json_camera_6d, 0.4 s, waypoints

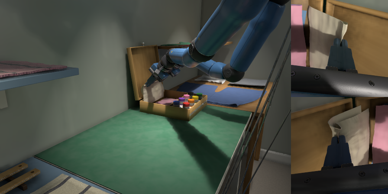R 101 -111 1409, -57 62 54, 64 74 -18, 2. L 15 -73 1273, -57 62 54, -64 -75 19, 2. Base. Camera 426, -1 -96 -27
{"right": {"position": [0.101, -0.111, 1.409], "rotation": [0.516, -0.242, 0.822, 0.642, 0.744, -0.184], "gripper": 0.002}, "left": {"position": [0.015, -0.073, 1.273], "rotation": [-0.517, 0.234, -0.823, -0.636, -0.749, 0.186], "gripper": 0.002}, "base": [0.000, 0.000, 0.000]}

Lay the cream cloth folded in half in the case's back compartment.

{"right": {"position": [0.172, -0.037, 1.388], "rotation": [0.517, -0.239, 0.822, 0.784, 0.518, -0.343], "gripper": 0.000}, "left": {"position": [0.086, 0.001, 1.253], "rotation": [-0.513, 0.238, -0.824, -0.786, -0.516, 0.340], "gripper": 0.000}, "base": [0.000, 0.000, 0.000]}
